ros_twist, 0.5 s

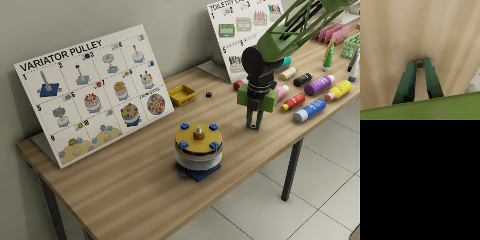R 883 -241 801, 0 0 -100, -98 -19 0, 18. Base. Camera 486 640 1495, 50 -64 -58, -79 -62 0

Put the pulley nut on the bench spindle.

twist: {linear: {x: 0.008, y: 0.060, z: 0.089}, angular: {x: 0.00, y: 0.00, z: 0.27}}
gripper: {position: 0.009}
cmd_vel: {linear: {x: 0.000, y: 0.000}, angular: {z: 0.000}}
